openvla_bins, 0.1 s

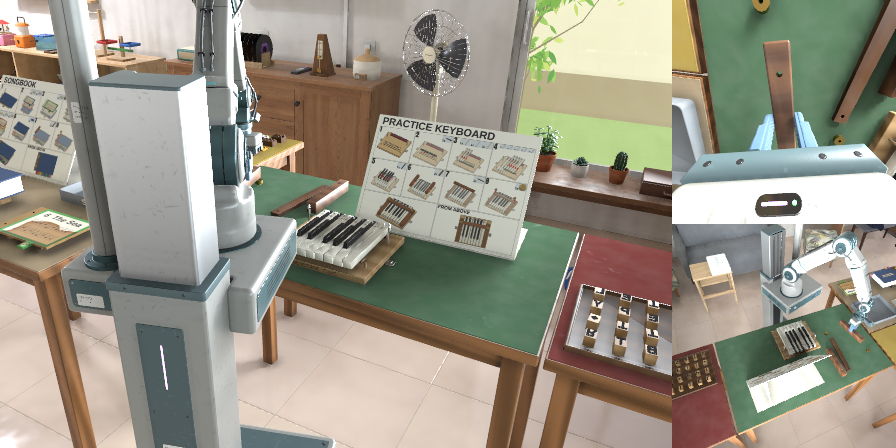R -262 -137 1584, -2 91 42, 96 13 -24, 30. Base. Camera 1431, 2 -90 -43

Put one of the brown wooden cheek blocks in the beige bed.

139 125 109 128 132 130 1 128 128 128
